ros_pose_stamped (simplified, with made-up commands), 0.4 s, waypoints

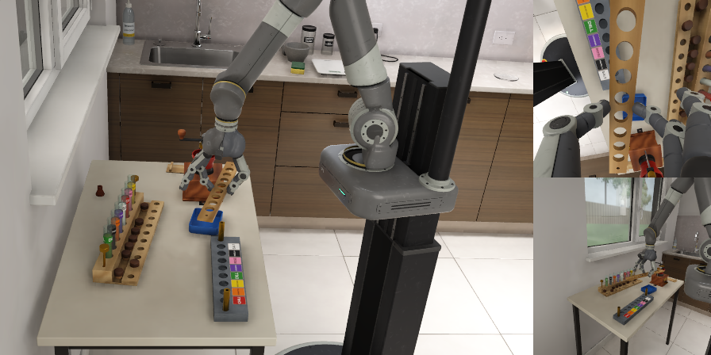R 413 -152 205, 3 -2 -100, 88 -47 3, 34, tips 0 -31 175, 30 95 176, 0 26 177, -30 95 176. Base. Camera 887 1380 1059, -33 -83 -45, -94 33 9
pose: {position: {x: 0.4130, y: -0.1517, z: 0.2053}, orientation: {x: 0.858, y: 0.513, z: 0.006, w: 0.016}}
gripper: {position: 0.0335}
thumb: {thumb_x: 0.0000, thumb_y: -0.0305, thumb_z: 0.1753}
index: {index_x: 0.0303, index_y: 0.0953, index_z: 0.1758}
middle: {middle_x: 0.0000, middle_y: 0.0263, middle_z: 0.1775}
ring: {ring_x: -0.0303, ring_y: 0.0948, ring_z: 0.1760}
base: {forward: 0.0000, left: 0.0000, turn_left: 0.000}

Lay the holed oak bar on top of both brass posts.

pose: {position: {x: 0.4315, y: -0.0370, z: 0.1582}, orientation: {x: 0.789, y: 0.614, z: 0.009, w: 0.011}}
gripper: {position: 0.0186}
thumb: {thumb_x: 0.0000, thumb_y: -0.0110, thumb_z: 0.1686}
index: {index_x: 0.0303, index_y: 0.0956, index_z: 0.1757}
middle: {middle_x: 0.0000, middle_y: -0.0013, middle_z: 0.1670}
ring: {ring_x: -0.0303, ring_y: 0.0945, ring_z: 0.1761}
base: {forward: 0.0001, left: 0.0000, turn_left: 0.000}
